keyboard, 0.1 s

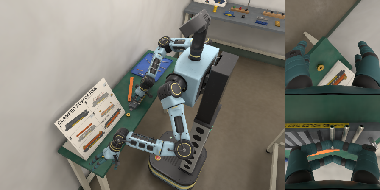R -42 1103 1050, -40 89 21, -47 0 -89, 0, tips 19 -7 109, 19 7 109, -19 6 107, -19 -6 108. L -199 1051 493, -46 84 -30, -78 -54 -31, 112, tips 19 66 131, 19 -66 131, -19 -66 131, -19 66 131. Base. Camera 1134, 0 72 70, 100 -1 0

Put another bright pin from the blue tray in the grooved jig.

R> thumb 0 -3 1 index 0 4 2 middle 0 3 1 ring 0 -3 1
